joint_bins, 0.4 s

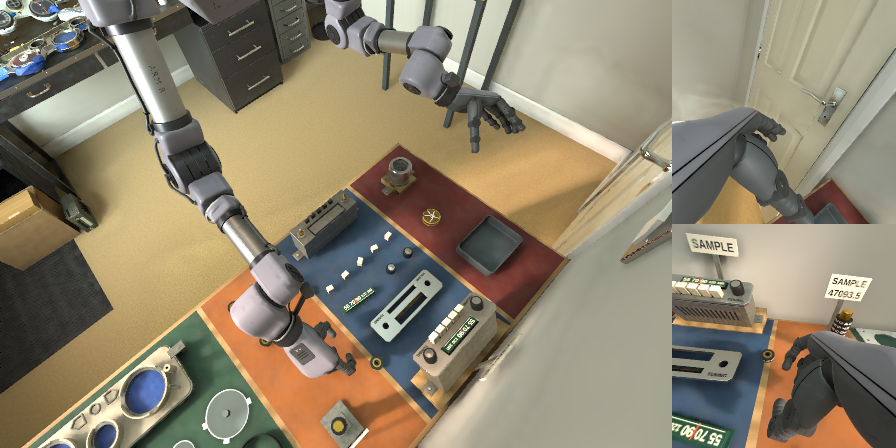R joints 11 12 76 31 -49 13, 556 -293 29, 7 47 -88, 97 -24 -5, 24, tips 15 19 108, 23 74 110, 5 43 74, -11 40 66, -27 38 60. L joints -12 7 122 153 55 -76, 495 254 191, 79 -21 -58, -26 -97 -1, 96, tips 15 12 123, 26 -105 124, 5 -106 125, -16 -106 122, -40 -102 103. Torso joints 648. Base. Camera 681 -345 778, -41 28 -87, 67 73 -8

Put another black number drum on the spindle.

152 107 87 70 157 185 65 128 128 128 128 128 128 128 128 128 128 128 128 128 128 128 128 128 128 128 128 128 255 128 128 128 128 128 128 128 128 128 128 128 128 128 128 128 128 128 128 128
